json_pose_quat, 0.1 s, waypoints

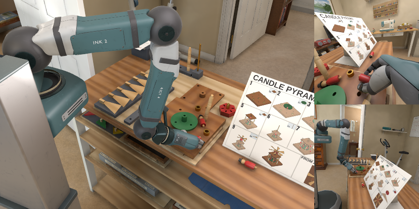R 349 -379 46, 74 -15 -66, -22 -98 -3, 17, tips 15 24 125, 15 69 125, 6 44 75. Base. Camera -418 -545 843, 72 30 -63, 38 -92 -1
{"arm": {"position": [0.349, -0.379, 0.046], "rotation": [0.034, 0.905, -0.106, 0.411], "gripper": 0.017, "thumb": [0.015, 0.024, 0.125], "index": [0.015, 0.069, 0.125], "middle": [0.006, 0.044, 0.075]}, "base": [0.000, 0.000, 0.000]}

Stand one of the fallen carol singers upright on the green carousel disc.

{"arm": {"position": [0.350, -0.379, 0.046], "rotation": [0.034, 0.905, -0.107, 0.410], "gripper": 0.012, "thumb": [0.015, 0.030, 0.125], "index": [0.015, 0.065, 0.125], "middle": [0.006, 0.044, 0.074]}}
